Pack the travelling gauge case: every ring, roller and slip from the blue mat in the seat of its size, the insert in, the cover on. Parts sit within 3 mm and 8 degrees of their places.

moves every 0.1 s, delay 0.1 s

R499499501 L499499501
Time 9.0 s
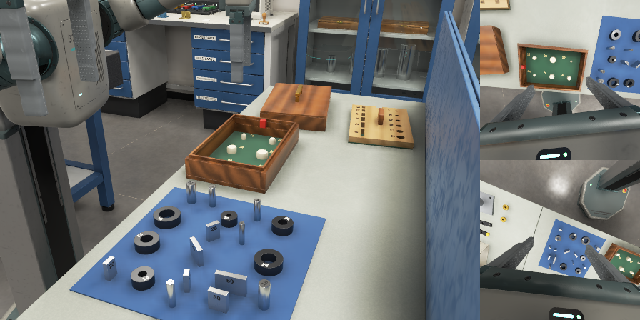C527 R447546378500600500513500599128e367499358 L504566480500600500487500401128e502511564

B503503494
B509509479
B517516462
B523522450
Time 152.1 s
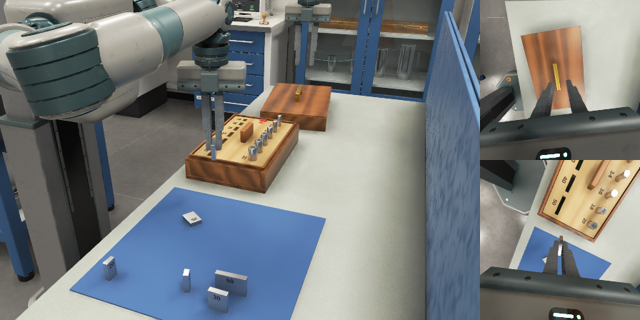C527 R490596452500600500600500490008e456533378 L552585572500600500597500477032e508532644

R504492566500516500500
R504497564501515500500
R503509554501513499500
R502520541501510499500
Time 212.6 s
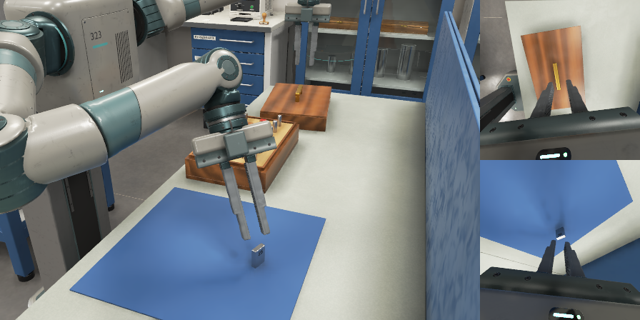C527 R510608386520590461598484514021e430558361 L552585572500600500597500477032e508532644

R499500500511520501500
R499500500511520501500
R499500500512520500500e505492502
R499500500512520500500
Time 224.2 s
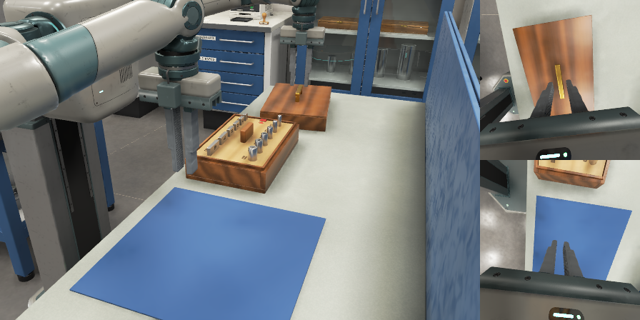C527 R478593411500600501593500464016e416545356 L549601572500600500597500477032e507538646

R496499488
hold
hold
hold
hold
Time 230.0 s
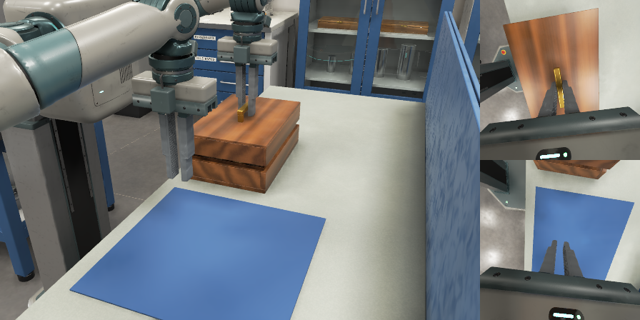C527 R477593408500600500593500464016e414545356 L507594488500600500593500464014e532518569

hold
hold
L500498502
L500498503
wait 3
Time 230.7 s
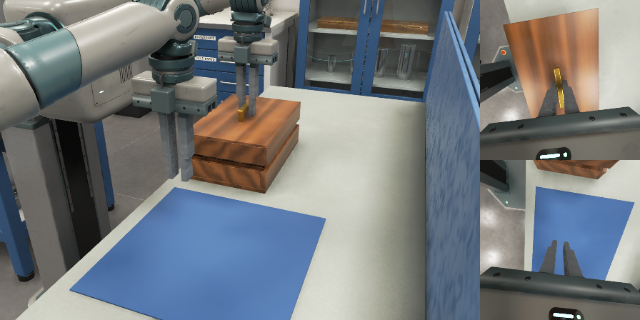C527 R477593408500600500593500464016e414545356 L507594488500600500593500464014e532518569

hold
L499498501
L499500501
L499502501
L499504502
L499504502
L499503502
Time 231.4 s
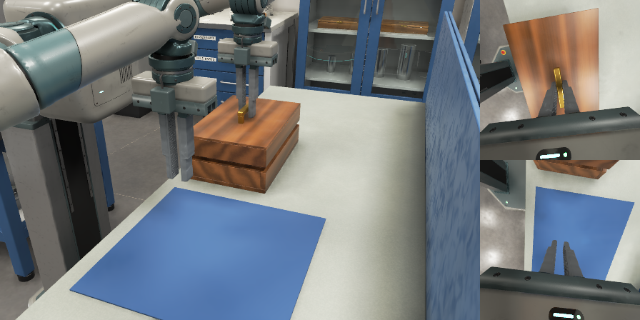C527 R477593408500600500593500464016e414545356 L507595488500600500593500464014e533519569

L499503501
L499503501
L499503501
L499503501
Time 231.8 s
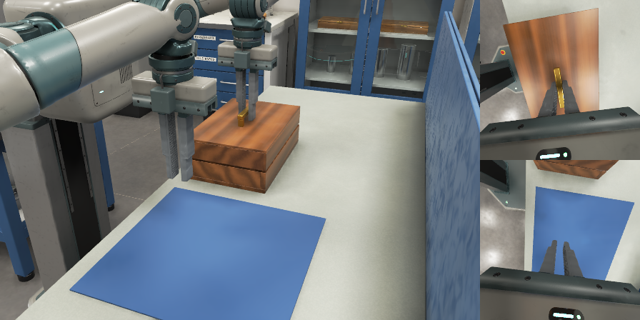C527 R477593408500600500593500464016e414545356 L507597488500600500593500464014e533521569

L499502502
hold
hold
L499498501
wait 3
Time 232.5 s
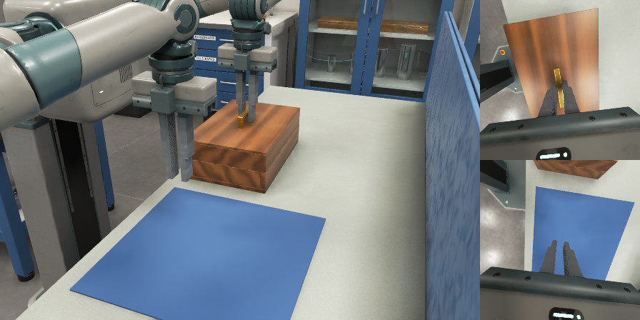C527 R477593408500600500593500464016e414545356 L507598488500600500593500464014e533521569

hold
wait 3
L499498501500500500514
L499499501
hold
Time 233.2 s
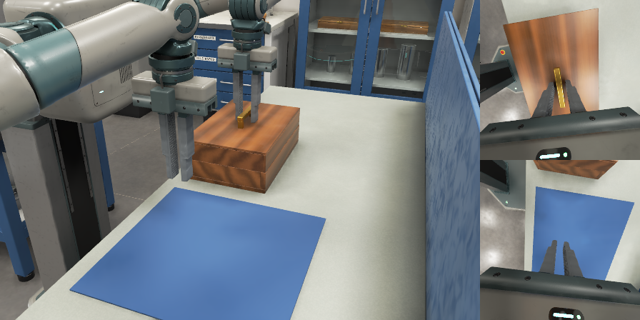C527 R477593408500600500593500464016e414545356 L507597488500600500593500464028e533521568

L500495502
L500487502
L500474503
L500463503
L504458512
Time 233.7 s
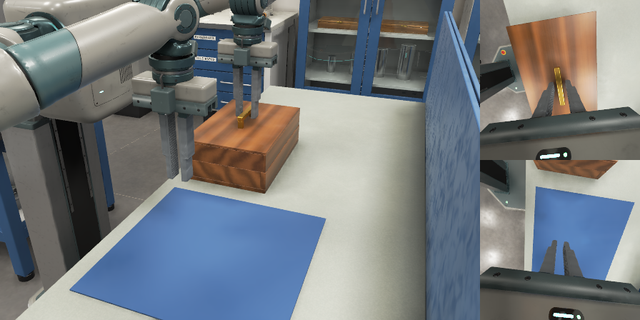C527 R477593408500600500593500464016e414545356 L507590489500600500593500465028e532517570

L509459526
L514468541
L518477551e494495553
L518487552e494501553
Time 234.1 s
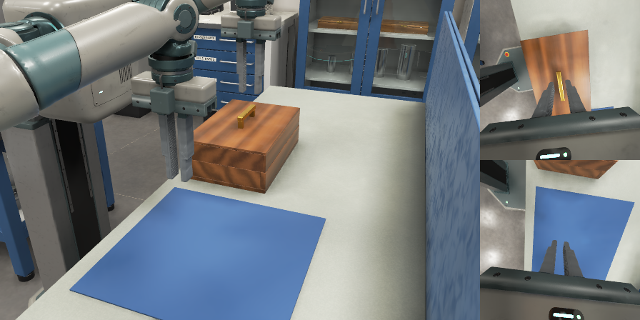C527 R477593408500600500593500464016e414545356 L511579497500600500593500464028e530512583

L516492547e494504548
L513495538e495506538
L511496530
L507497520
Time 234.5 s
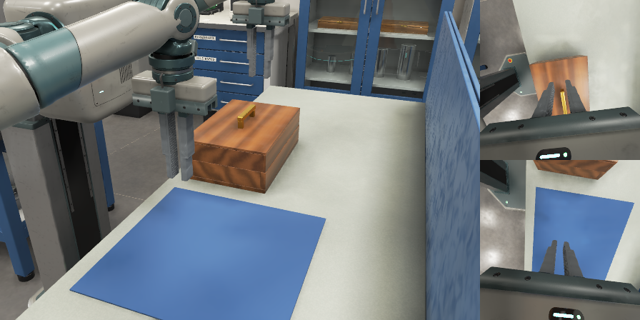C527 R477593408500600500593500464016e414545356 L516576513500600499593500464028e527514598

hold
hold
hold
hold
